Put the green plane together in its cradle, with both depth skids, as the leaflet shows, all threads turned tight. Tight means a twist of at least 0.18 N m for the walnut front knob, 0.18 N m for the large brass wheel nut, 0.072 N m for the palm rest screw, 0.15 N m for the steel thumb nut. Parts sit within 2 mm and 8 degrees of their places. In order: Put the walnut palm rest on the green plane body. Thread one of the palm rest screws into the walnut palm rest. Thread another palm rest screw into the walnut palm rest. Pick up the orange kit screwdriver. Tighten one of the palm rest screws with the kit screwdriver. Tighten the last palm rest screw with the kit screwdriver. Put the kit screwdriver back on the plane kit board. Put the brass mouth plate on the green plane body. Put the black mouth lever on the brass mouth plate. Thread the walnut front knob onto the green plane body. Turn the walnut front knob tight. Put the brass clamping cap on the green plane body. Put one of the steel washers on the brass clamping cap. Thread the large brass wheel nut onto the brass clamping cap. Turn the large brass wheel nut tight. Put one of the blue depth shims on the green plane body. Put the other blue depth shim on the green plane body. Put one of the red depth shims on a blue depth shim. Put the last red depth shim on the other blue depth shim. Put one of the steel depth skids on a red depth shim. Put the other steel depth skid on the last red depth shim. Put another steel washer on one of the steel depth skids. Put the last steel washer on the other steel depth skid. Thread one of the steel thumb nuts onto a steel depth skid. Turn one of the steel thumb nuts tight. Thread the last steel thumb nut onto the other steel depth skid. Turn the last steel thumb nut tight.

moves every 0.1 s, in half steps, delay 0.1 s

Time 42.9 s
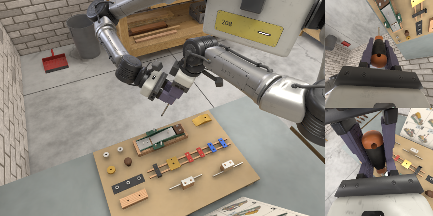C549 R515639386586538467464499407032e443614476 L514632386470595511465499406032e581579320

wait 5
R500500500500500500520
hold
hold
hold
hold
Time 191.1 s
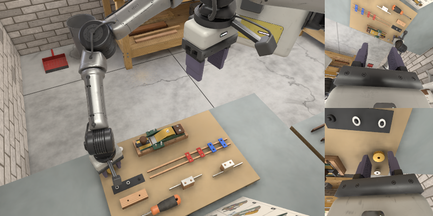C549 R457689344500600500422500437043e451605416 L524576347500600500421500439052e602531321

R502516500
R502512500
R500508500
hold
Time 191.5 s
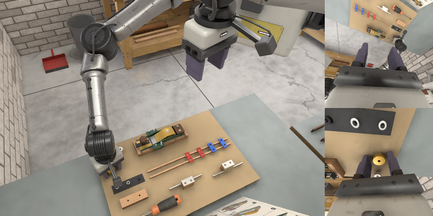C549 R457692344500600500422501437043e452607416 L525576347500600500421500439052e602531321

hold
R500500500500498500494
hold
hold
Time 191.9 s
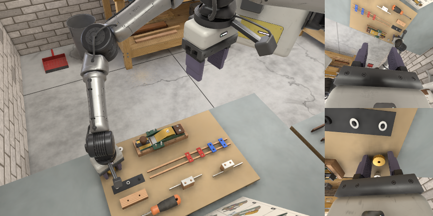C549 R457692344500600500423501436041e452607416 L525576347500600500421500439052e602531321

hold
R500500502500500500494
hold
R498500500500502500494
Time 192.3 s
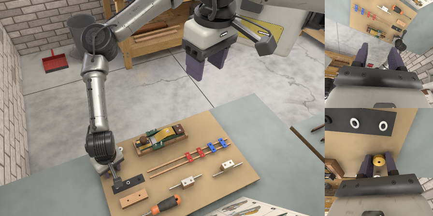C549 R457692345500600500423501436031e452607416 L525576347500600500421500439052e602531321

hold
R500500500500500500494
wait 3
R500496500
R500490500500496500500
